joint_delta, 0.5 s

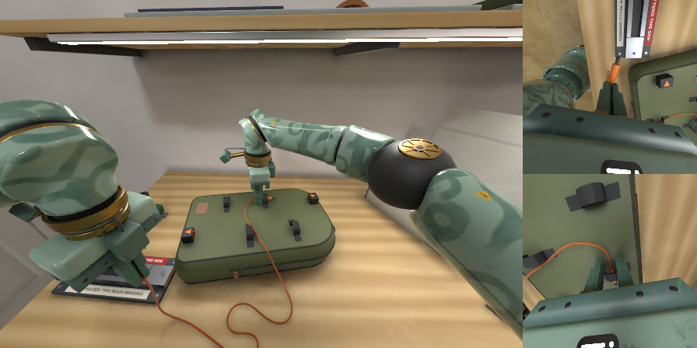R joints 116 -3 -102 49 -107 106 -81, 623 11 918, 0 0 -100, 99 14 0, 21. L joints 101 49 -61 136 -128 142 104, 368 195 977, 0 0 -100, 94 -33 0, 2. Torso joints 201. Base. Head 0 32. Camera 219 0 1255, 85 0 -53, 0 -100 0

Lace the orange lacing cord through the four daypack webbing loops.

R526489498476509530473500 L500500500500500500500498 B500500500
